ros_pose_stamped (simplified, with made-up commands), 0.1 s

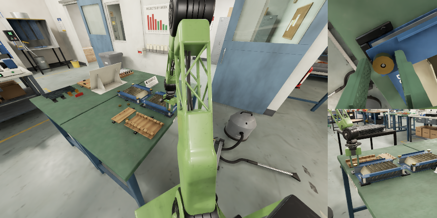R 665 -216 53, 0 0 -100, 94 34 0, 36. Base. Camera 18 156 628, 72 -35 -60, -44 -90 0
pose: {position: {x: 0.6653, y: -0.2163, z: 0.0528}, orientation: {x: -0.575, y: -0.818, z: -0.001, w: 0.001}}
gripper: {position: 0.0360}
base: {forward: 0.0000, left: 0.0000, turn_left: 0.000}

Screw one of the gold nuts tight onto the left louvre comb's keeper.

pose: {position: {x: 0.6653, y: -0.2163, z: 0.0528}, orientation: {x: -0.424, y: -0.905, z: -0.001, w: 0.001}}
base: {forward: 0.0001, left: -0.0002, turn_left: 0.000}
